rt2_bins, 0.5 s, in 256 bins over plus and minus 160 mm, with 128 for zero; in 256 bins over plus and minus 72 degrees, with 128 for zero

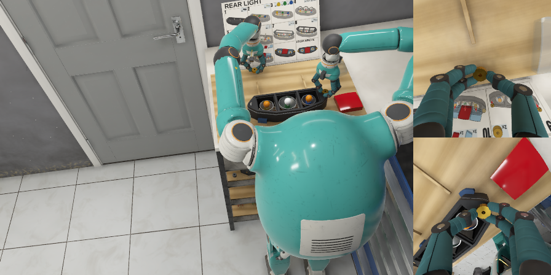R 395 -130 971, 0 1 -100, -70 -72 -1, 12, tips 0 -15 144, 12 17 145, -12 12 144. L 627 120 921, -2 0 -100, 25 97 -1, 14, tips 0 14 143, 12 -18 145, -12 -15 145. Base. Camera -637 251 2099, 61 7 -79, -5 -99 -12

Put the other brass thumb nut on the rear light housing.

0 128 128 128 128 128 128 255 128 128 128 128 128 128 128 128 128 59 139 159 129 128 133 255 128 124 124 128 132 126 128 132 126 128 128 128
